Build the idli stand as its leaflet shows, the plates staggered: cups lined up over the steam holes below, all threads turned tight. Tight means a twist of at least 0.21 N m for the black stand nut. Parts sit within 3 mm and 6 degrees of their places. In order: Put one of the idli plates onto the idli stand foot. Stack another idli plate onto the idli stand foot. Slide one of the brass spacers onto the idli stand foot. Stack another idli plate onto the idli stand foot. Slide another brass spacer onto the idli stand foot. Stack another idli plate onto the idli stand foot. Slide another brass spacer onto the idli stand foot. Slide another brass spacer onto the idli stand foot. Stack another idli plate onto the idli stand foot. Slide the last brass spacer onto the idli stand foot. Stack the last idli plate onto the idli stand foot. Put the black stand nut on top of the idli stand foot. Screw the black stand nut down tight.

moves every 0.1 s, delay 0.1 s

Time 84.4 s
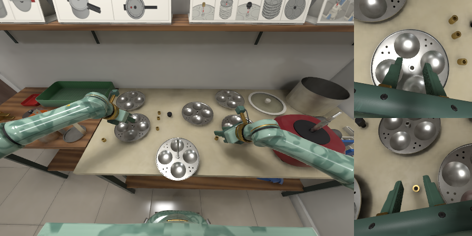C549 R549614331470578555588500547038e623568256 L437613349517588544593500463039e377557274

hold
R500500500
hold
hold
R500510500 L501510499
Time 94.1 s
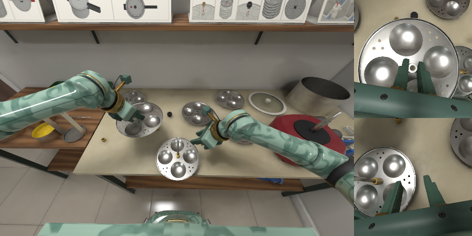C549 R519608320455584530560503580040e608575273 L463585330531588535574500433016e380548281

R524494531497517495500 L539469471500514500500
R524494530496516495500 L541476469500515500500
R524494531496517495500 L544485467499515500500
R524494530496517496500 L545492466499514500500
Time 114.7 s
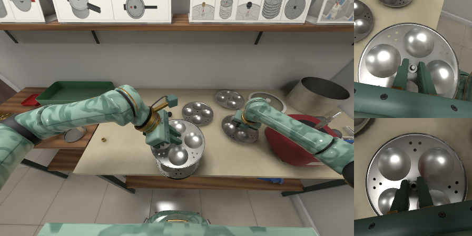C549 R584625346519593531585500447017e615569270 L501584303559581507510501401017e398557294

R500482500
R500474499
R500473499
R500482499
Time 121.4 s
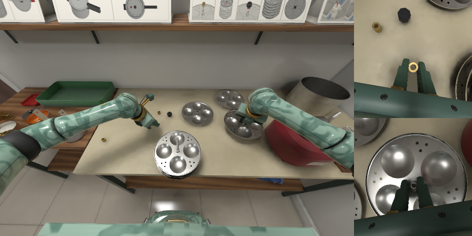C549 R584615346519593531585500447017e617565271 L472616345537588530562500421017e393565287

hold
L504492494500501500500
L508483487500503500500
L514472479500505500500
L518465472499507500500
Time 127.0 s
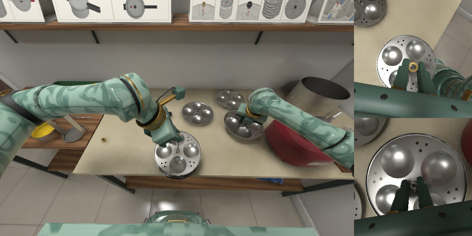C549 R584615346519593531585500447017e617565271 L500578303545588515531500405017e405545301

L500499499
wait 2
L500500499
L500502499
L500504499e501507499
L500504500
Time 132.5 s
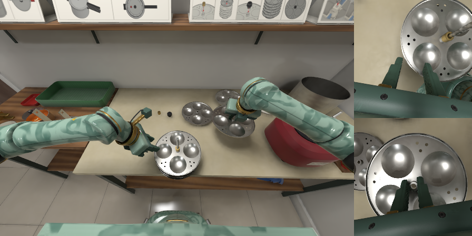C549 R560597339510593535596500471017e613561279 L474601307538590523556498417039e383557281

R457470486500486500500 L458509513498482502500
R458470485500486500500 L458509513498482501500
R458470485499486500500 L457509513498481501500
R457472483499486500500 L457509512498482502500
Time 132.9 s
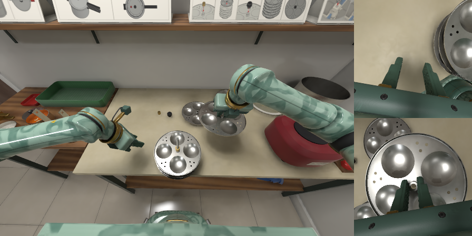C549 R545586333504593536599500489017e606554289 L458605313530591529574497432039e373553270

R455475481500486500500e472483523 L457508512498482502500
R455480477500486500500 L457508513498482502500
R456486474500486500500 L457509512498482502500
R457492471500486500500 L457509512498481502500
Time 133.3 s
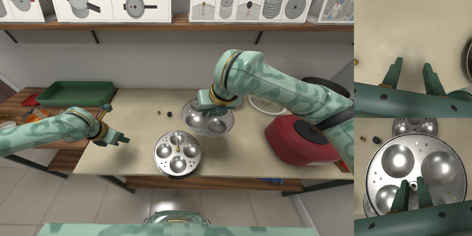C549 R524574325496593536599499512017e594546298 L438609319518593533591497458039e368549261

R457496468500486501500 L457508512498482502500
R460498469500487501500e466498511 L458508512498482501500
R464500471499488500500e466501509 L458508511498482501500
R474505479499492500500e476505506 L462507510498484502500
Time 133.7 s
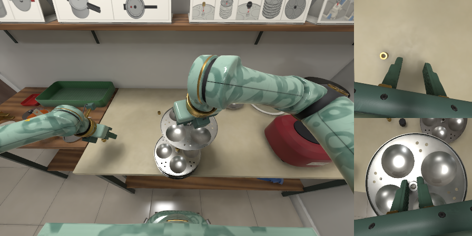C549 R508572313490593535595499530017e580543305 L421613324509594533598498480039e365546256

R485510488500495501500 L468506508499486502500
R494513495 L479503506499491501500
R499513498500499500500 L489501503500495501500
R501508499
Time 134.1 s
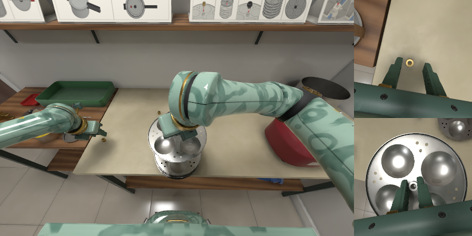C549 R498575306486593533592500540017e573546306 L406616328500595532600499503039e365545254

L500500500500500500500
hold
hold
hold
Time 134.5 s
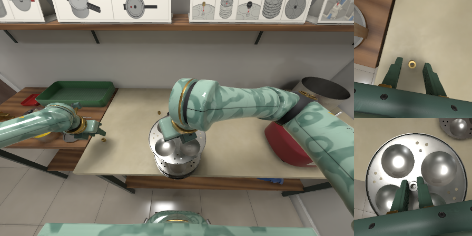C549 R498578306486593533591500540017e573548305 L405616328499595531600500505039e365545254

hold
R501500498 L501510498
R502501497 L502519497
R501502498 L501521497
R500503499 L501518498
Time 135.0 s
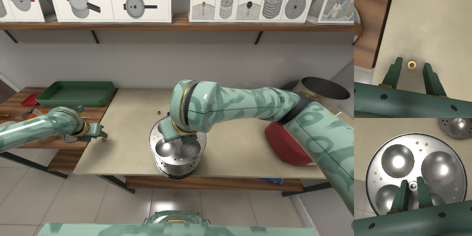C549 R498579305486593533592500540017e573548305 L405621328499595531600500505039e365547255

R500505499 L501515499
R500507499 L500511500
R501507500 L500506500
R501507500 L500502499500500500461
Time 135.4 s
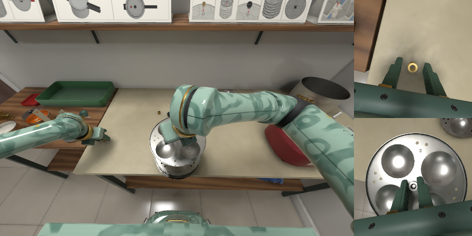C549 R498582305486593533592500540017e573550305 L405627328499595531600500505039e366550256

R500507499 L500500499
R500506499
hold
L500497500
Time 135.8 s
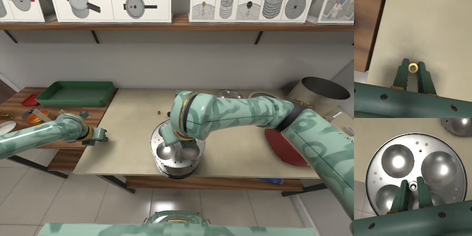C549 R498585305486593533591500540017e574554304 L405628328499595531600500505017e366550256

L500490500
L500482499
L500475499
L500473500
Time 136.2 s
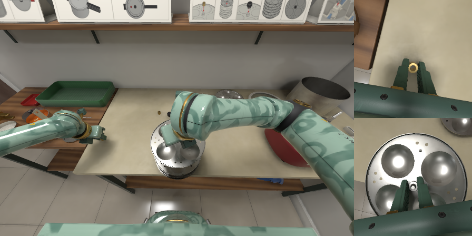C549 R498585305486593533591500540017e574554304 L405623327499595531600500505017e365548255

L500482500
hold
hold
hold
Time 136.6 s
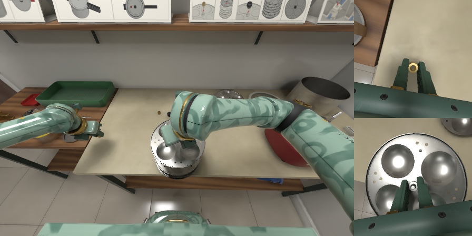C549 R498585305486593533592500540017e574554304 L405616328499595531600500505017e364545254

hold
R500512500e500517494
R500525500
R500530500
R500529500
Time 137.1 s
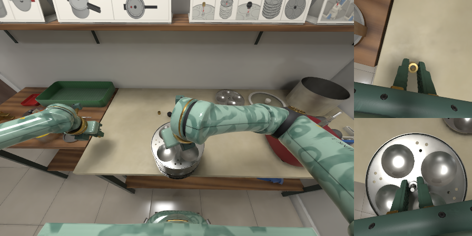C549 R498590305486593533591500540017e574560301 L405617328499595531600500505017e365546254

R500521500
R501513500500500500523
hold
R500502499
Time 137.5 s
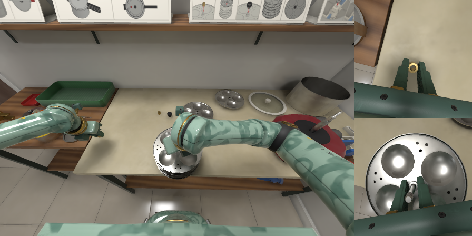C549 R498599305486593533592500540030e575569297 L405617328499595531600500505017e365546254

hold
R500499499 L502499499
R500489498e499493504 L508495497500501500500
R502479496e499483509 L517490495500503500500
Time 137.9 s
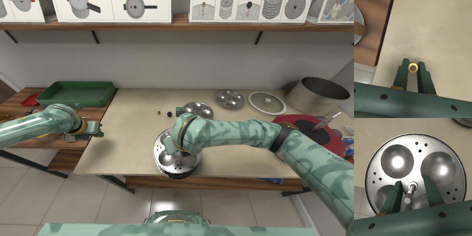C549 R499600305486593533591499540040e575569297 L406617328499595531600500505017e365546254

R508478488 L530484492500506500500
R515483485 L541479490500508500500
R526487497 L547476488500509500500
R535489514500500500500 L549475488500509500500
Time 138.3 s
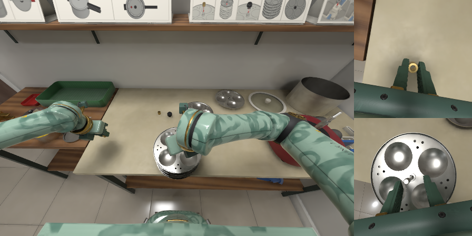C549 R502592301486593533591500540040e577561300 L417610325501595532600500497017e366546258

R541491525e543505481 L550475488500509500500
R542493530e540508477 L549475487499509500500
R540497534501501500500e535511476 L549475487499509500500e521499537
R536502537 L549475487500509500500e524496539
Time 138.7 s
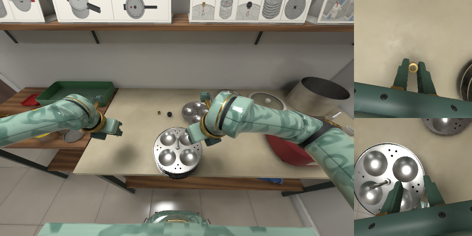C549 R516588309485593533591500541040e594562293 L435601320505595532599500486017e371548269

R531510539 L549475488500509500500
R527515542 L549475487499510500500
R522519542 L549475487499509500500
R519522543 L549474487500509500500
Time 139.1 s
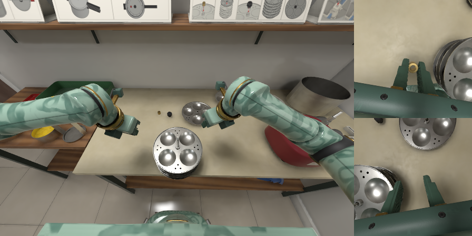C549 R530590325485593533592500540040e602568285 L456590315508595530596500473017e383545286

R516523541 L549475487500509500500
R513522537 L548476487500509499500
R509516527 L548479487500508499500
R505509516 L547482487500508499500
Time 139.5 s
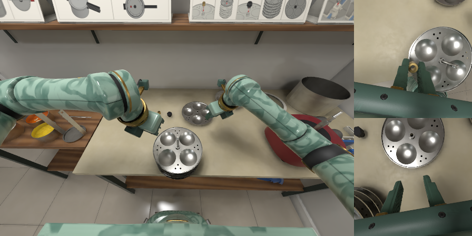C549 R539601345485593533592500540040e599573282 L480578309512595529591501458017e402536301

R501504507 L541491488499508500500
Re497505498 L532500491499507499500
L519508495500505499500
R499499499501500500500 L508512498e507516501
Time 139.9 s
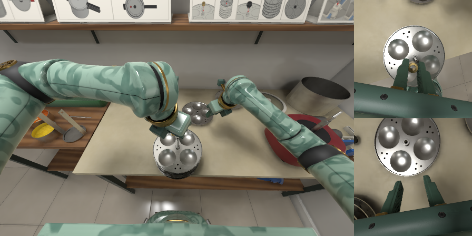C549 R540604349485593534592500540040e597575282 L497574304515595526586500449017e419531308

L502509499
L500503499
hold
hold
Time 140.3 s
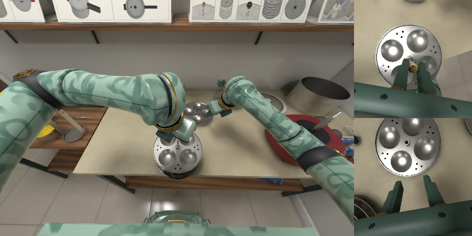C549 R540604349485593535592500540040e597576282 L499578304517595526585500447017e421536308

L499500501
L499500502
hold
hold
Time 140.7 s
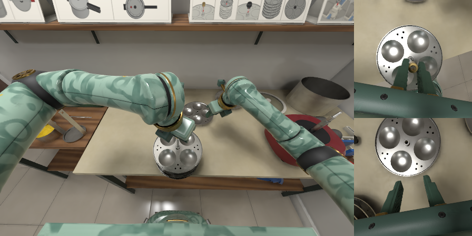C549 R540604349485593535592500540040e598576282 L499578304517595526585500447017e421536308

L500500500
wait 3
L500501500
L500503500
L500504499
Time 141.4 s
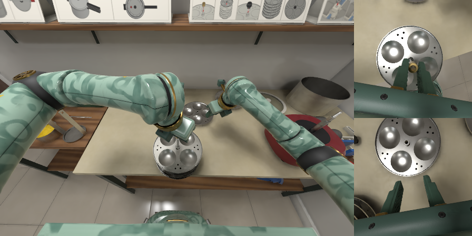C549 R540604349485593535592500540040e597576282 L499579305516595526585500447017e421537308

L500506499
L500507499
L500508500
L500507500
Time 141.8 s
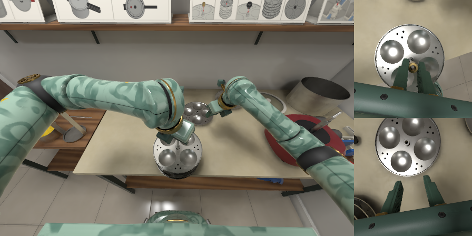C549 R540604349485593535592500540040e597576282 L499582304516595526585500447017e421539308

L500507500
L499506499
R500500500
hold
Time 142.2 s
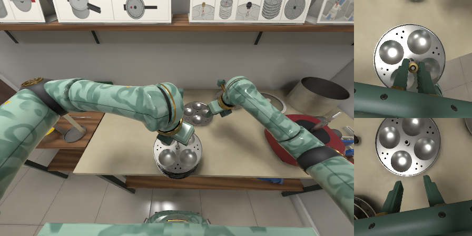C549 R540604349485593535592500540040e597576282 L499584304517595527585500447017e421541308

hold
hold
L500510500
L500521500
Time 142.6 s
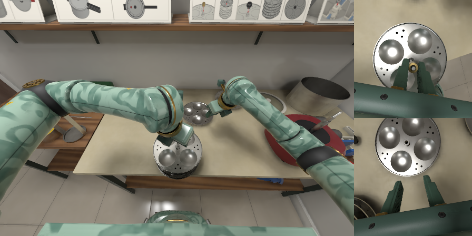C549 R540604349485593535592500540040e597576282 L499585305517595527585500447017e421542307

L500525500
L500523500
L500517500
L500510500500500500523e499512497
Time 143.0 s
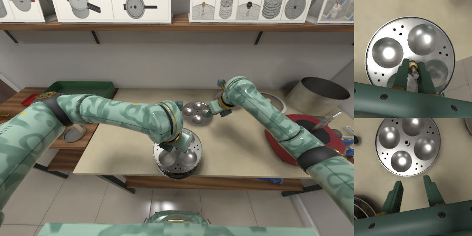C549 R540604349485593535592500540040e597576282 L499594304516595526585500447017e420550306

L500504500
hold
hold
L499498499
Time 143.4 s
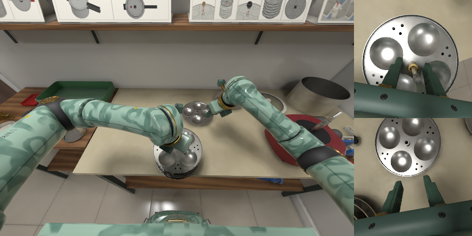C549 R540604349485593535592500540040e597576282 L499597304516595526585500447040e420553305

L497490494
L493480490
L487474487
L480475489501499500500
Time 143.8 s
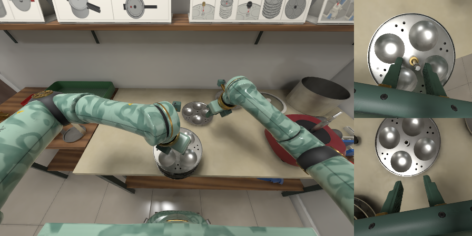C549 R540604349485593535592500540040e597576282 L497591302517595526585500447040e419549306

L470487500501498500500
L463502513501498499500e457511481
L463511526501498499500
L468514534501498500500
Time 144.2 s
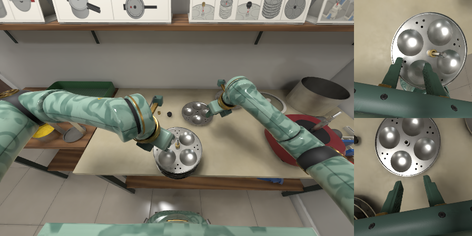C549 R540604349485593535592500540040e598576282 L484588304517594528586500449040e407545302

L475515540501498500500
L479515544502498500500
L481514545502498499500
L482514545502498499500
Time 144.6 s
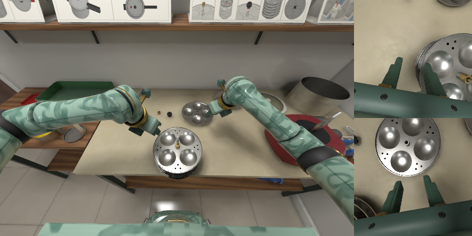C549 R540604349485593535592500540040e597576282 L475594319517594530587500451040e395552293

L483514545502498499500
L483514545502498499500
L484513542502498499500
L487511536502498499500
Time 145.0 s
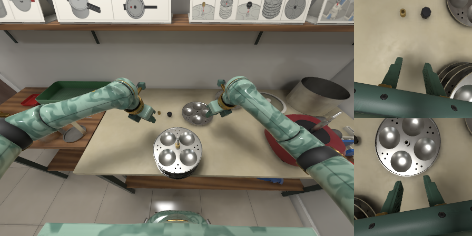C549 R540604349485593535592500540040e597576282 L466601341517593532589500454040e393557290

L492507525
L496504514501499500500
L499501506
hold
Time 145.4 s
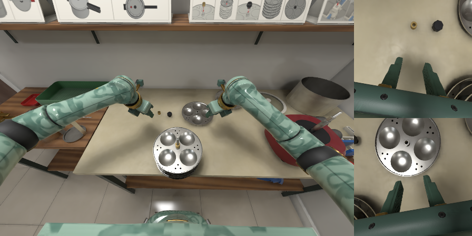C549 R540604349485593535592500540040e597576282 L462604350517593533589500455040e394558291

hold
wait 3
R500498499 L500499500
Re502503504 L500498500e499506502
Re503506507 Le498509504
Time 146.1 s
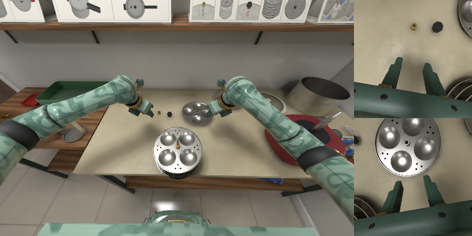C549 R540604349485593535592500540040e598576282 L463604351517593534589500455040e394558291

Re504509509 Le496509506
Re504508510 L500498500e496508507
Re504509511 Le496509508
Re504509512 Le496510508
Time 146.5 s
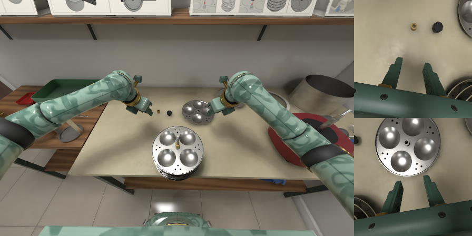C549 R540598347485593535592500540040e599574283 L463599348517593534590500455040e393557291

Re504509512 Le497510508
R500500500e504507511 Le497509508
Re504506510 L501499499e498507507
R500500499e503505508 L501500499e498506506
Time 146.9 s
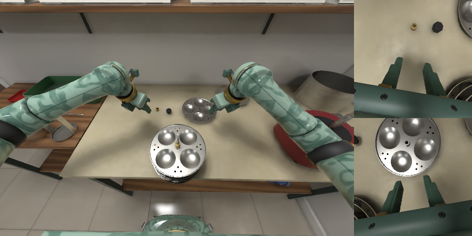C549 R540589343485593535592500540040e601568283 L462589344517593534589500455040e392552290

Re502503505 L500501500e499504504
hold
hold
hold
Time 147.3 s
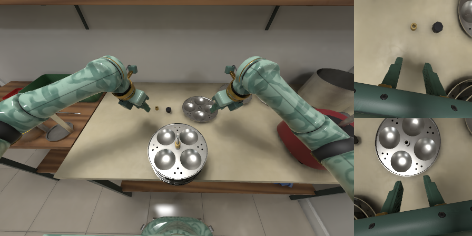C549 R540585341485593535592500540040e602566284 L462585342517593534590500455040e391550289

hold
hold
R499501511500502500500 L504504508
R499502525501503500500 L508509517499500500500
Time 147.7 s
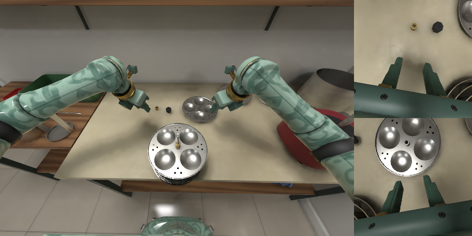C549 R540585341485593535592500540040e602566284 L462586342517593534590500455040e391550290

R499504540501505501500 L512516528497500501500
R499505550502507501500 L514520535497500502500
R499506555502507500500 L515520536498500502500
R499506556503507500500 L515519534498500501500
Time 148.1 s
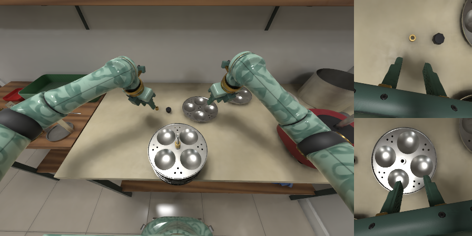C549 R540587356487592536594500533040e593566289 L467592353515594530590500455040e401553295

R504505555503508500500 L511514526
R511505554503509500500 L507508516500500500500
R523506548504509501500 L503503507
R535506540504509501500 L501500502500500500500
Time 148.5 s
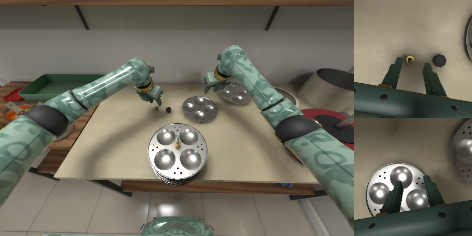C549 R541590380491592539598500522040e579561298 L472598365514595528589500455040e412555300

R547506529504509500500
R553506519503508500500
R556505512503508500500
R557505510503508500500
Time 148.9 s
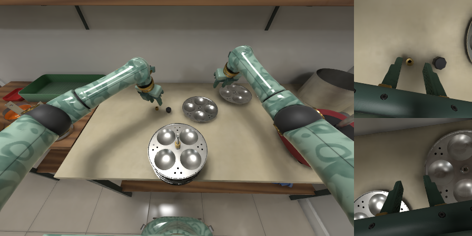C549 R559593393496590543599500510040e578555300 L472598365514595527589500455040e413555300

R555505509503507500500
R549504508502506500500
R536503505502505500500
R522501502
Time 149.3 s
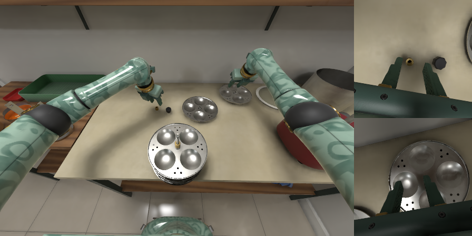C549 R582596398500589546600501500040e583551300 L472598365514595528589500455040e413555300

R510500501501502499500
hold
R500500499
R500500499500500500500
